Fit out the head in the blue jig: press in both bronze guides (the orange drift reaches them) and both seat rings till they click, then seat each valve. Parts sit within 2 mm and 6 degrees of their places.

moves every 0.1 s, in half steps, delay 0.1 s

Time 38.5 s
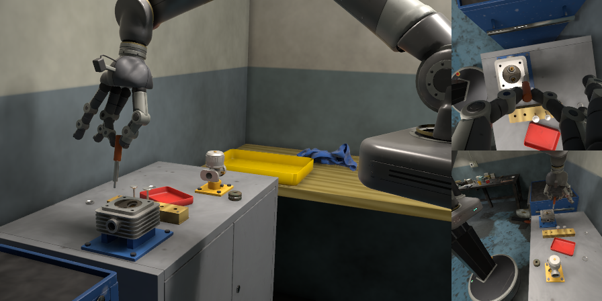C512 R442550512488596473418505556009t500483675i530600675m500515678r470604673e544453523

R505504496
R501502498
hold
hold
hold
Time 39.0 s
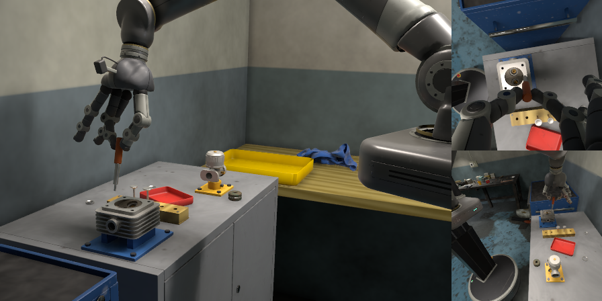C512 R443551511488595472418506556009t500483675i530600675m500515678r470604673e544452523

R517504489498500504500
R533512477499502506500
R540516472499502506500
R536520472499502506500
R519526481
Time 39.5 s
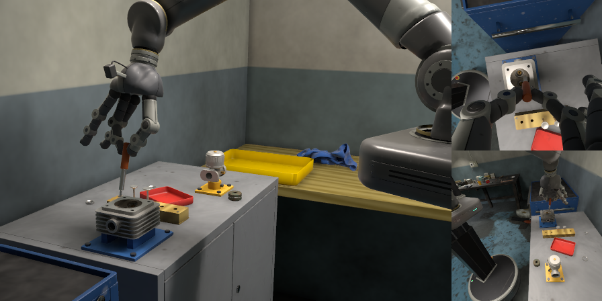C512 R449554506483594472418503557009t500483675i530600675m500515678r470604673e551447523

R505526487499500502500
R498522492
R497516496
R501510498
R501506498
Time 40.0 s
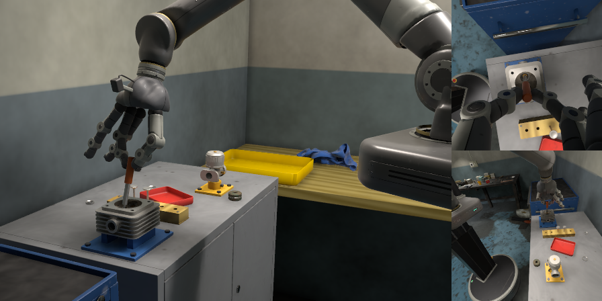C512 R450560503482594471418502557009t500483675i530600675m500515678r470604673e550448524

hold
hold
hold
R498506499
R497512496
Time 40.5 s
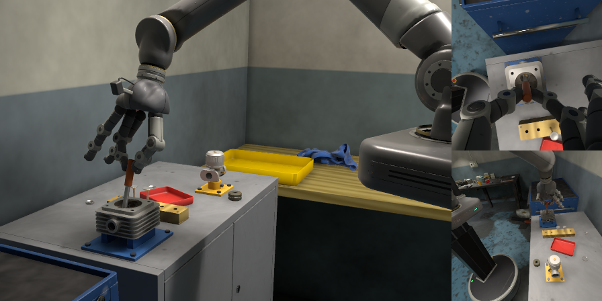C512 R450561503482594471418502557009t500483675i530600675m500515678r470604673e549449524

R498514495
R500512496
R501510498
R500514496
R498514495
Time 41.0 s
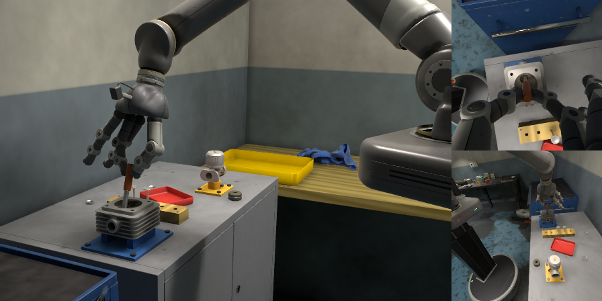C512 R450564502482594472418501558009t500483675i530600675m500515677r470604673e548450524

hold
hold
R502496501
R503478506
R505460512
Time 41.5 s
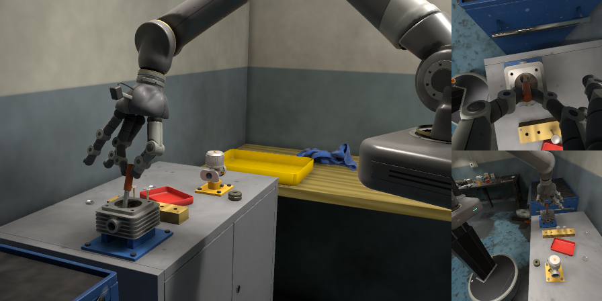C512 R450562503482594471418502557009t500483675i530600675m500515678r470604673e549449524

R507452513503500499500
R503462504512500495500
R496474491522500489500
R492482482530500487500
R493484483534500487500
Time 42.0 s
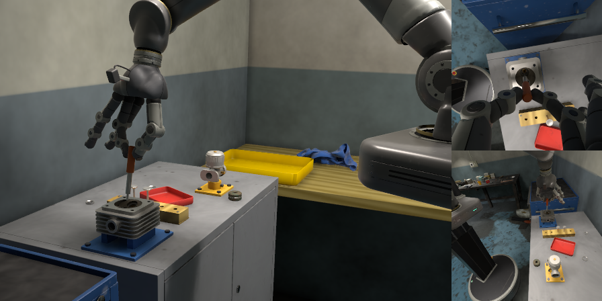C512 R450553503488598486418499558009t500483675i530600675m500515678r470604673e548443513

R495488484534500487500
R493490483534500487500
R492492482533500486500
R492492482533500486500
R493496483526500489500
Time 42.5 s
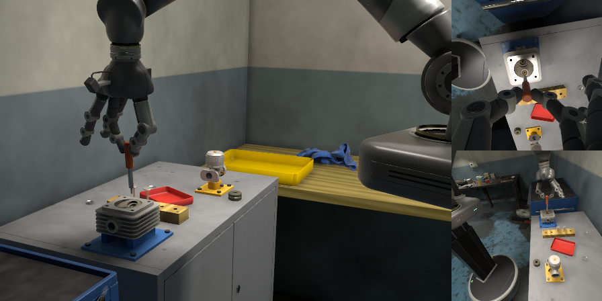C512 R449550499501599516418491556009t500483675i530600675m500515678r470604673e538443496

R492498485520498493500
R496502491515498494500e481514481
R498504495509500496500
R499502497
R499500497503500499500
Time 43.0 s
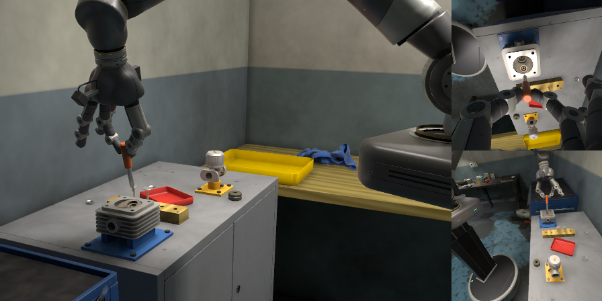C512 R447551497505596527417489555009t500483675i530600675m500515678r470604673e534446490

hold
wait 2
R502500501
hold
hold
R498510492
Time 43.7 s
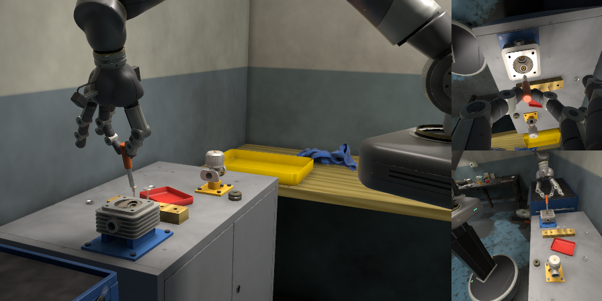C512 R448551497506596528417489555009t500483675i530600675m500515678r470604673e534446490

R495520484503500499500
R496528486
R498528495503500499500
R503522504
R502518505
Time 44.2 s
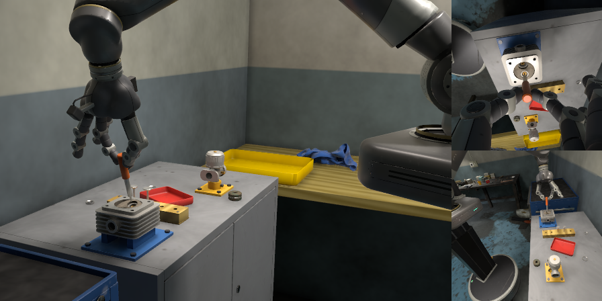C512 R447557494506595530417488555009t500483675i530600675m500515678r470604673e530449488

R502514505
R503510504
R503506504
R501504503
hold
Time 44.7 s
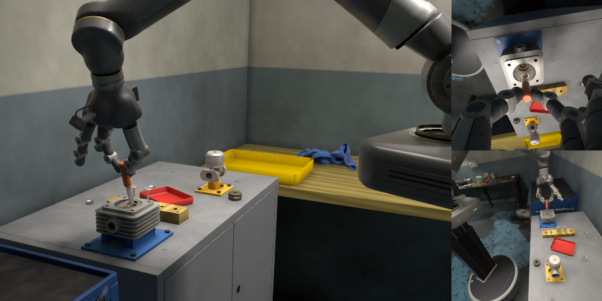C512 R447561496506595530417488554009t500483675i530600675m500515678r470605673e530450489

hold
hold
hold
R502506501
R503512504
R503514506
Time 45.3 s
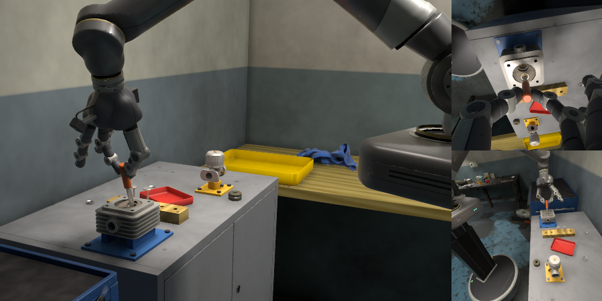C512 R447562496506595530417488554009t500483675i530600675m500515678r470605672e529451489

R503512504
R503512504
R503516506
hold
hold
R505520507
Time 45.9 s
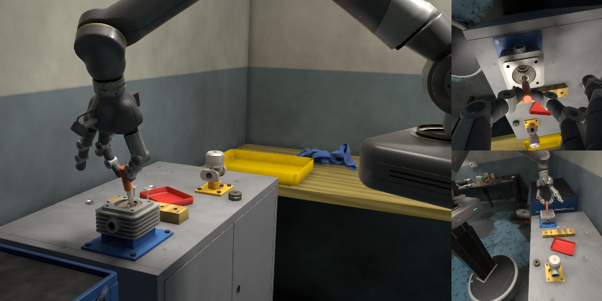C512 R447563496506595530417488554009t500483675i530600675m500515677r470605672e529451489

R505522507
R505522507
R504522509
hold
hold
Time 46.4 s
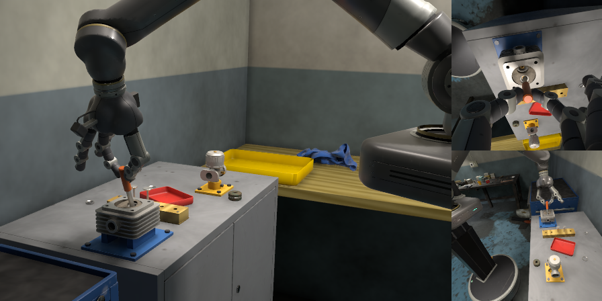C512 R447564496505595530417487554009t500484674i530600675m500516677r470605672e529451489

R508526511
R508528511
hold
R505526512
hold
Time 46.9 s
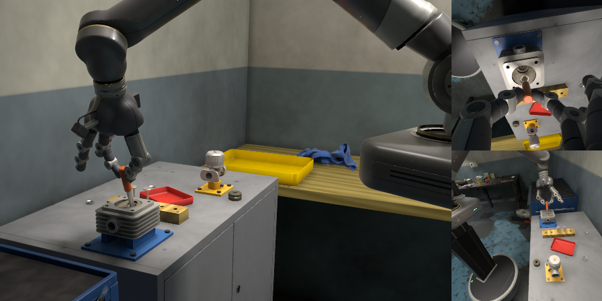C512 R447564496505595530417487554009t500484674i530600675m500516677r470605672e529451489

hold
R504510505
R503492499
R498472495
R494454490
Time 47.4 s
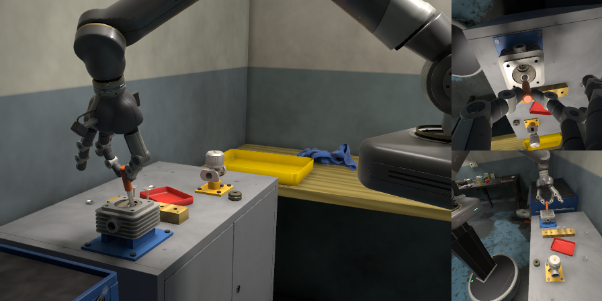C512 R447562496506595530417488554009t500483675i530600675m500516677r470605672e530450489

R492452502497500501500
R485460528496500503500
R481476565492500502500
R477490592488500505500
R476502603485500508500
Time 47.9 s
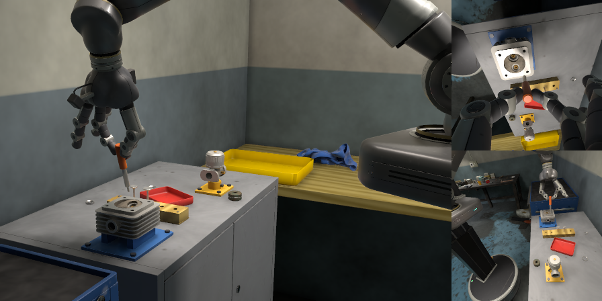C512 R443553508504597524417489555009t500483675i530600675m500516677r470605672e532450495

R476506603484500509500e505526575
R477510601482500508500e505532578
R478514604481500510500
R478518599484500509500
R480522592487500507500
